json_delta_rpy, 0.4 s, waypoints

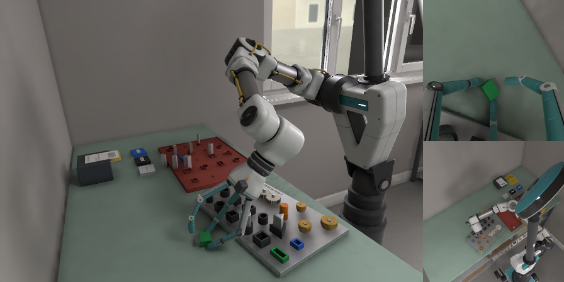R 670 161 861, 62 -11 -78, 23 -92 31, 50, tips 0 -31 199, 27 16 199, -27 16 199. Base. Camera 806 703 1301, -28 -90 -34, -95 31 -5

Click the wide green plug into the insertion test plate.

{"arm": {"position": {"x": 0.0, "y": 0.0, "z": -1.8}, "grip": 0.21, "thumb": {"thumb_x": 0.0, "thumb_y": 6.2, "thumb_z": 0.0}, "index": {"index_x": -5.9, "index_y": -4.0, "index_z": 0.0}, "middle": {"middle_x": 6.0, "middle_y": -4.1, "middle_z": 0.0}}, "base": {"forward": -0.1, "left": 0.0, "turn_left": 0.0}}
